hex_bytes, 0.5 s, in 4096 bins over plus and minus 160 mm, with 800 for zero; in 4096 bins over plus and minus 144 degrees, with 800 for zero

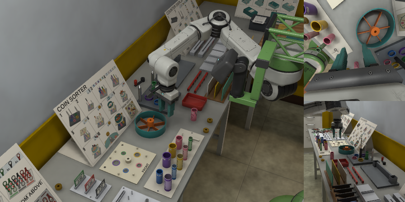R 54 951 1134, 0 100 1, -69 -1 73, 43. Base. Camera 1098, -1 62 78, 100 1 0

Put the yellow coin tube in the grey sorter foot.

AF536599A8007FD8D1827800800800
